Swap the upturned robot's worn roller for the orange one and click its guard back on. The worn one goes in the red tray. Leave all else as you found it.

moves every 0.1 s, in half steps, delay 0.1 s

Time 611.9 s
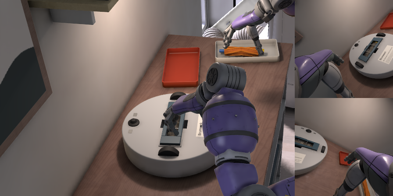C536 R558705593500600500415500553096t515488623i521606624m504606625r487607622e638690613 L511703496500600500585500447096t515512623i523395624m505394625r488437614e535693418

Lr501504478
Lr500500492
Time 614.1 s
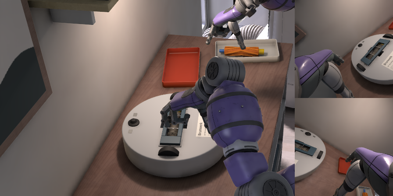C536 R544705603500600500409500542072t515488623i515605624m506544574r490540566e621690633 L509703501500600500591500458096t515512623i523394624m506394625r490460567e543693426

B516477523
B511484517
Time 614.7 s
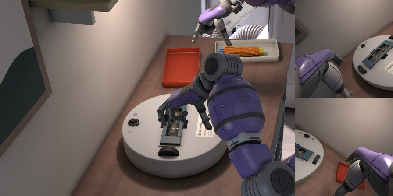C536 R534705608500600500406500535072t515488623i515605624m506544574r490540566e609690644 L508703504500600500594500465096t515512623i523394624m506394625r490460567e547693432

hold
hold
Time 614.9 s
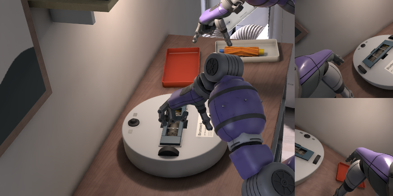C536 R535705608500600500406500535072t515488623i515605624m506544574r490540566e609690644 L508703503500600500594500465096t515512623i523394624m506394625r490460567e547693432

hold
hold
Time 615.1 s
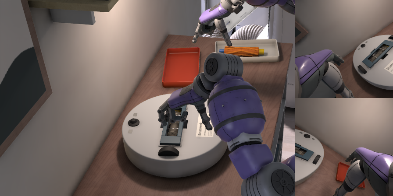C536 R535705608500600500406500535072t515488623i515605624m506544574r490540566e609690644 L508703503500600500594500465096t515512623i523394624m506394625r490460567e547693432

L498506511t500495501i501509501m500506500
L496514526500498500500t500489501i501514501m500511500
L491526549500494500500t500489501i500514500m500512500
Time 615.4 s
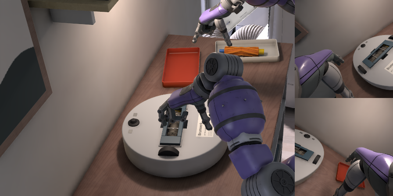C536 R535705608500600500406500535072t515488623i515605624m506544574r490540566e609690644 L508704504500600500594500465096t515511623i523397625m506395625r490460567e547693432

L487536571500490500500t500488500i500505500m500512500
L484544590500490500500t500495500i500504500m500505500
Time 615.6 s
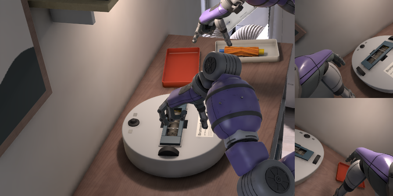C536 R535705608500600500406500535072t515488623i515605624m506544574r490540566e609690644 L507706509500600500594500467082t515503624i524408625m506404625r490460567e544693435

L482546599500490500500t500494500i500503500m500505500
L482550601500490500500t500495500i500504500m500502500r500500499e458502584
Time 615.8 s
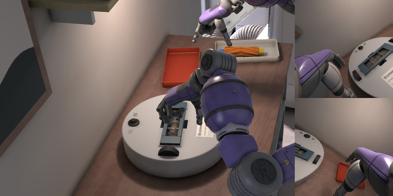C536 R535705608500600500406500535072t515488623i515605624m506544574r490540566e609690644 L505710518500600500596500471073t515497624i524410625m506410625r490460567e539694443

L484552598500488502500t500486500i499507500m500507499r500500497
L484556598500488502500t500497500i500502500m500502500r500500499
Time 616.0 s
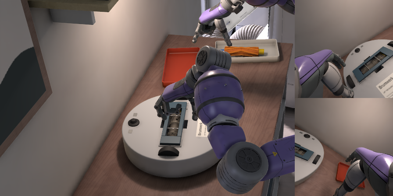C536 R535705608500600500406500535072t515488623i515605624m506544574r490540566e609690644 L503716529501600500597499474068t515495624i524412625m506411625r490460566e534694452

L483560596502490502500t500503500i500498500r500500501
L485560586502492502500
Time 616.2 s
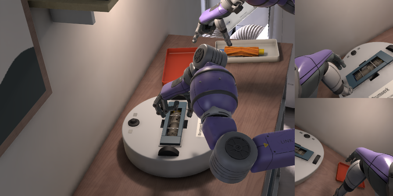C536 R535705608500600500406500535072t515488623i515605624m506544574r490540566e609690644 L501722539500600499598500479057t515488624i523416625m506415625r490460565e531695462

L487556571500494500500i500498500
L490542547500496500500m500499500
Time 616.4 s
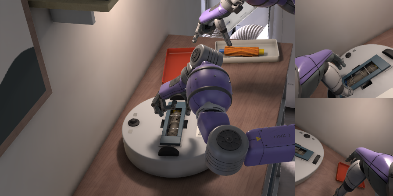C536 R535705608500600500406500535072t515488623i515605624m506544574r490540566e609690644 L500728548500600500598500482065t515493624i524413625m506413625r490460566e529698470

L495530530
L499516513
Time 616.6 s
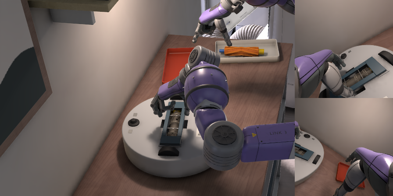C536 R535705608500600500406500535072t515488623i515605624m506544574r490540566e609690644 L499733554501600499599499484066t515494624i524413625m506413625r490460566e528700476

hold
hold
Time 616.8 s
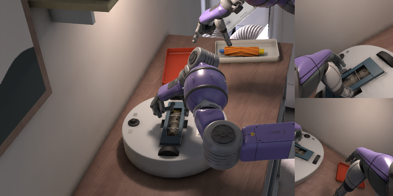C536 R535705608500600500406500535072t515488623i515605624m506544574r490540566e609690644 L498735556500600500599499484066t515494624i524413625m506413625r490460566e528701477

hold
Rt500505501i500495501 L500508498
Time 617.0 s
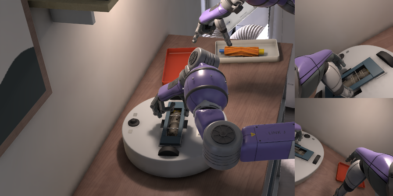C536 R535705608500600500406500535072t515488623i515605624m506544574r490540566e609690644 L498735556500600500599500484066t515494624i524413625m506413625r490460566e528701477

Rt500511501i500490501 L500518498
Rt500512501i500488501 L500530498500498502500e500508492
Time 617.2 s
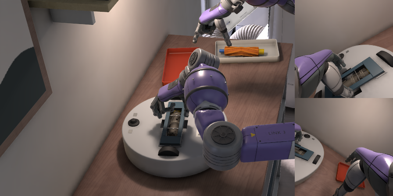C536 R535705608500600500406500535070t515489623i516604624m506544574r490540566e609690644 L498735556500600500599500484066t515494624i524413625m506413625r490460566e528701477

Rt500513500i500487500 L500536498
Rt500512500i500487500 L500530498
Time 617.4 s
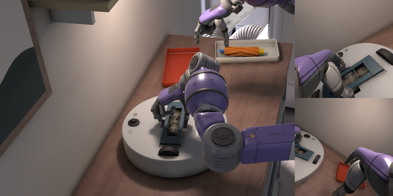C536 R535705608500600500406500535054t515499624i516594625m506544574r490540566e609690644 L498739555499600500599501484066t515494624i524413625m506413625r490460566e528702476

Rt500513500i500487500 L502522498
Rt500513500i500488500 L502512500
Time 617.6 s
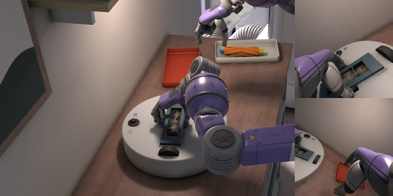C536 R535705608500600500406500535042t515507624i516585625m506544574r490540566e609690644 L498742555499600500599501485066t515494624i524413625m506413625r490460566e528704476

Rt500510500i500491500m500500499r500500499
Rt500499500i500499500m501500500r501500500 L500506500
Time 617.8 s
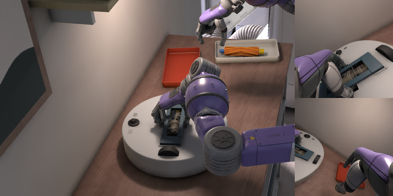C536 R535705608500600500406500535031t515515624i516577625m506544574r490540566e609690644 L498742555499600500599501485066t515494624i524413625m506413625r490460566e528704476

Rt500501500i500499500m500500501r501500500
Rt500508499i500490499m500500499r500500499
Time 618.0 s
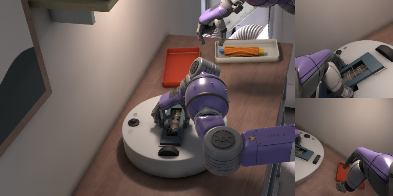C536 R535705608500600500406500535029t515515624i516576625m506544574r490540566e609690644 L498742555500600500599500485066t515494624i524413625m506413625r490460566e528704476

Rt500499500i499500500m499500500r499500500 Lt500498500i500501500m500501500
Rt500501500i500501500 L500504500t500495500i500505500m500505500
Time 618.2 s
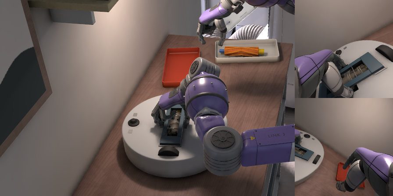C536 R535705608500600500406500535022t515520624i516571625m506544574r490540565e609690644 L498742555500600500599500485066t515494624i524413625m506413625r490460566e528704476

Rm500500501r500500501 L500500500
Ri500501500 Lt500494500i500505500m500505500
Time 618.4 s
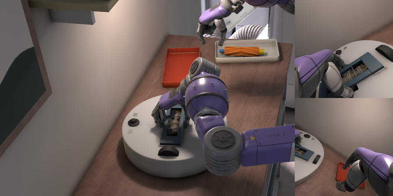C536 R535705608500600500406500535026t515518624i515575625m506543574r490540566e609690644 L498742555500600500599500485063t515493624i523415625m506415625r490460566e528704476

L500500500t500495500i500505500m501501500
Lt500498500i500501500
Lt501483499i499508500m500508499r500500498
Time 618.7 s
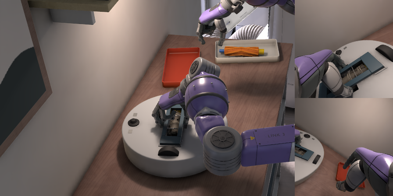C536 R535705608500600500406500535026t515518624i515575625m506543574r490540566e609690644 L498742555500600500599500485058t515490624i524418625m506417625r490460566e528704476

Lt502469494i499515498m499516496r500500497
Lt503461490i499520497m499520495
Lr500500497
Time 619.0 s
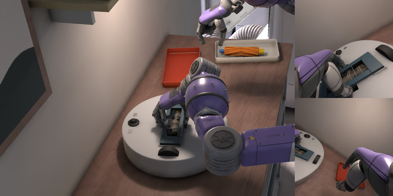C536 R535705608500600500406500535026t515518624i515575625m506543574r490540566e609690644 L498742555499600500599501485056t515488624i523418626m506418625r490460565e528704476

Lt503461490i498521497m500521495r500500497
Lr500500497
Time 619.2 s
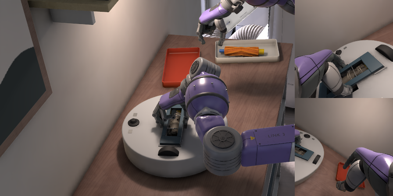C536 R535705608500600500406500535026t515518624i515575625m506543574r490540566e609690644 L498742555499600500599501484055t515488624i524418625m506418625r490460562e528704476

L500496500i498521496r500500497
L500492500
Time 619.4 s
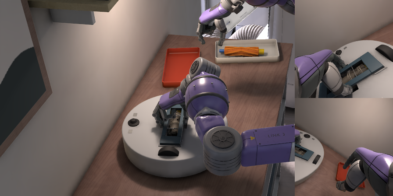C536 R535705608500600500406500535026t515518624i515575625m506543574r490540566e609690644 L498742555500600500599500485054t515488625i523419626m507418625r490460561e528704476

L500486500r500499497
L500480500
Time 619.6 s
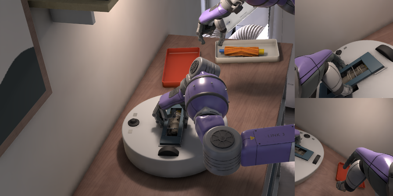C536 R535705608500600500406500535026t515518624i515575625m506543574r490540566e609690644 L498742555500600500599500485054t515488625i523419625m507419625r490460559e528704476

L502480500
L500482500t503460489m499520494r500499499
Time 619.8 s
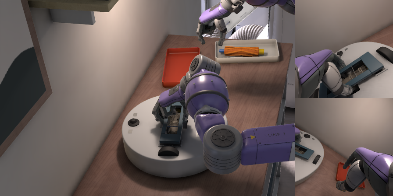C536 R535705608500600500406500535026t515518624i515575625m506543574r490540566e609690644 L498740555499600500599501485054t515488625i523419625m507419625r490459557e528703476

L500486500
L500494500
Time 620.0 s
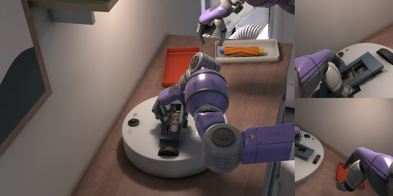C536 R535705608500600500406500535026t515518624i515575625m506543574r490540566e609690644 L498738555499600500599501484054t515488625i523419625m506419625r490458557e528702476

Lr499499499
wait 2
R494504491 L500490500
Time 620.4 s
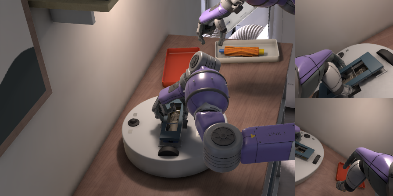C536 R535705608500600500406500535026t515518624i515575625m506543574r490540566e609690644 L498737555499600500599501484054t515488625i523419625m506419625r490457556e528702476

R487512478500498500500 L498478498
R469524456500496500500 L487468487
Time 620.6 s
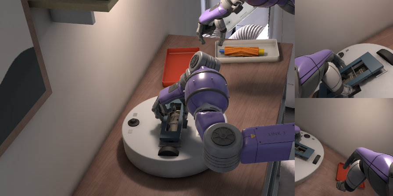C536 R534705608500600500406500535026t515518624i515575625m506543574r490540566e609690644 L498737555499600500599501484054t515488625i523419625m506419625r489457556e528702476

R454536433500494500500 L473466471
R441546413498492498500 L451472448
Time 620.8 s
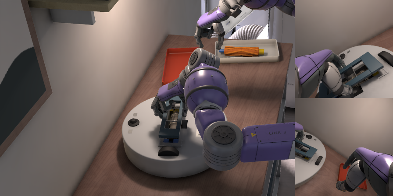C536 R532707604500600500406500534026t515518624i515575625m506543574r490540566e605691642 L497734554499600500599501484054t515488625i523419625m506419625r489457556e528700476

R435548404498490498500 L432486429e508494447
R432552401498490500500 L420494418500500498500e512496438
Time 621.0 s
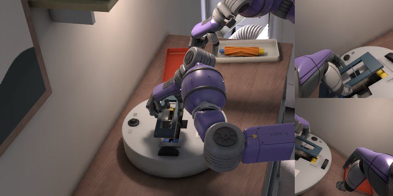C536 R526712595501600500405501531026t515518624i515575625m506543574r490540566e598692638 L493730549499600500599501484054t515488625i523419625m506419625r489457556e528699472

R434552402500490502500 L419498416
R435556404500490502500 L424500421
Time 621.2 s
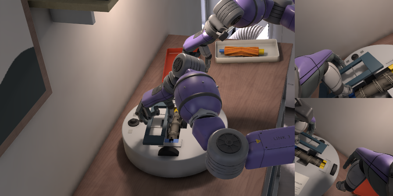C536 R518718584501600499404502528026t515518624i515575625m506543574r490540566e589693632 L485730541500600500599500484054t515488625i523419625m506419625r489457556e529699466

R434560402500490500500 L430500426
R441560411500490502500 L446500443
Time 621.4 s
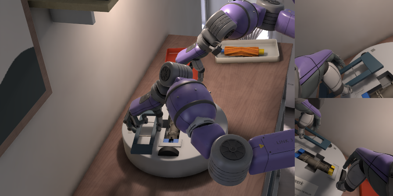C536 R512723574501600500403501524026t515518624i515575625m506543574r490540566e582695625 L476730532501600500599499484054t515488625i523419625m506419625r489457556e531700461

R444560418500490502500 L462500461
R457550440500492502500 L482500484
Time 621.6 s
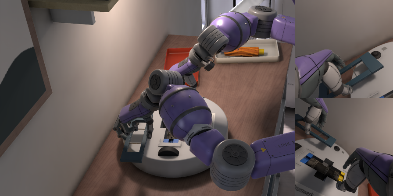C536 R505730564502600500402502520026t515518624i515575625m506543574r490540566e575698617 L470730525501600500599499484054t515488625i523419625m506419625r489457556e531700458

R473538461500494502500
R486520483
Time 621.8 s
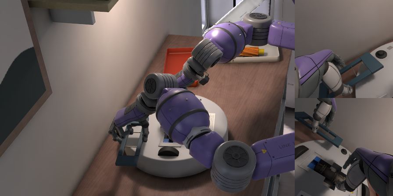C536 R500735557501600500402501517026t515518624i515575625m506543574r490540566e571700611 L468730523501600500599499484054t515488625i523419625m506419625r489457556e532700458

L502500500
hold
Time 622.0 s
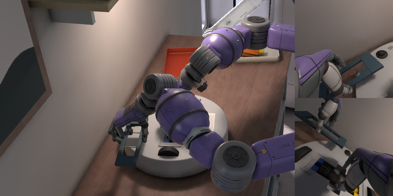C536 R499738555501600501401501516026t515518624i515575625m506543574r490540566e570701609 L468730523500600500599500484054t515488625i523419625m506419625r489457556e532700458

L500500500
hold
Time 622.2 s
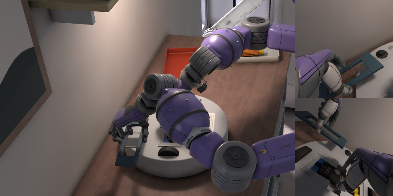C536 R498738555501600500401500516026t515518624i515575625m506543574r490540566e570701609 L468730523500600500599500484054t515488625i523419625m506419625r489457556e532701458

R500508502
R500518502498500502500
R500534502
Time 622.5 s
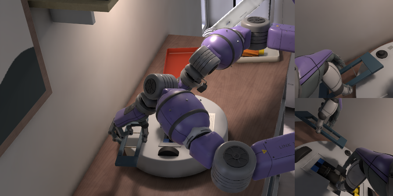C536 R498738555500600500401500516026t515518624i515575625m506543574r490540566e570702609 L468730523500600500599500484054t515488625i523419625m506419625r489457556e532701458

R500544502t500501500
R500542500t500505500i500496500
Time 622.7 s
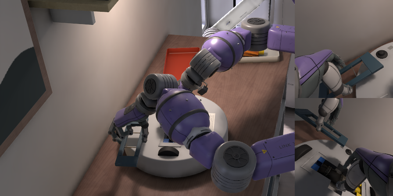C536 R498742555499600500401499516026t515518624i515575625m506543574r490540566e571704610 L468730523500600500599500484054t515488625i523419625m506419625r489457556e532701458

R500530500
R500516500t500504500i500496500
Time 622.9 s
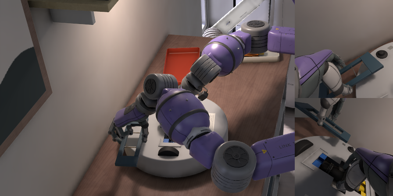C536 R498746555499600500401500516024t515520624i515574625m506543574r490540566e571706611 L468730523500600500599500484054t515488625i523419625m506419625r489457556e532701458

Rt500499500i500496500
Ri500496500
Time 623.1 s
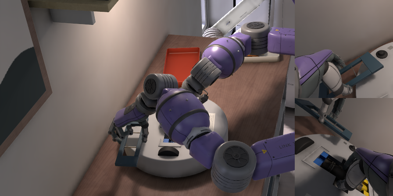C536 R499748555499600500401500516021t515522624i515572625m506543574r490540566e571707611 L468730523500600500599500484054t515488625i523419625m506419625r489457556e532700458

Rt500501500i500501500
Rt500507499i500496499m500500499r500500499
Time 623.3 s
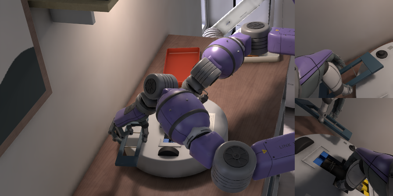C536 R498748555499600500401500516021t515521624i515570625m506543574r490540566e571707611 L468730523500600500599500484054t515488625i523419625m506419625r489457556e532700458

Rt501513498i501491498m500500497r500500497
Rt500515497i501487497
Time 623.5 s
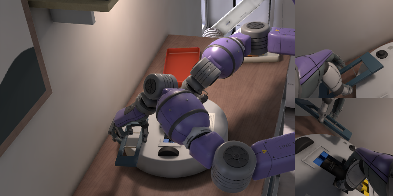C536 R498748555500600500401500516020t515521624i516570625m506543574r490540566e571707611 L468730523500600500599500484054t515488625i523419625m506419625r489457556e532701458

Rm500500497r500500497
Rt501515497i502487497m500500497r500500497
